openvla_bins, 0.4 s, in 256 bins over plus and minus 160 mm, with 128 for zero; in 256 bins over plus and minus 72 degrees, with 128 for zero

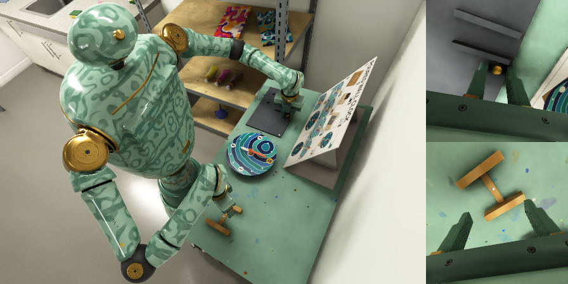R 31 213 835, 16 55 82, -60 -60 53, 80. L 330 -116 1088, 18 55 82, 88 29 -39, 28. Base. Camera 903, -18 -55 -82

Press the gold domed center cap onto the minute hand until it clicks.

128 128 128 128 128 128 186 128 128 128 128 128 128 0 128 128 128
